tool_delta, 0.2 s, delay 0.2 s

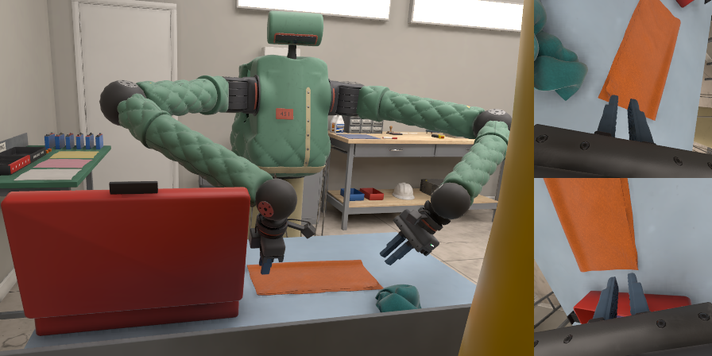R 11 422 891, -9 91 40, 19 41 -89, 16. L 329 417 959, -59 79 16, -31 -41 86, 16. Base. Camera 504, 1 22 97, 100 -4 0

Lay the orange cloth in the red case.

R501497498497498483525 L518520514508499487525 B500500500
